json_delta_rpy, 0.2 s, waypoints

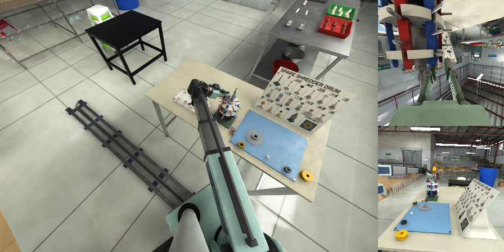R 488 574 193, 85 -36 -38, 38 92 0, 16. Base. Camera -10 226 783, 26 42 -87, 85 -53 0

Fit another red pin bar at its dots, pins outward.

{"arm": {"position": {"x": -1.6, "y": 6.9, "z": 20.0}, "rotation": {"roll": 2.2, "pitch": 5.3, "yaw": 1.1}, "grip": 0.14}, "base": {"forward": 0.4, "left": 0.2, "turn_left": 0.0}}
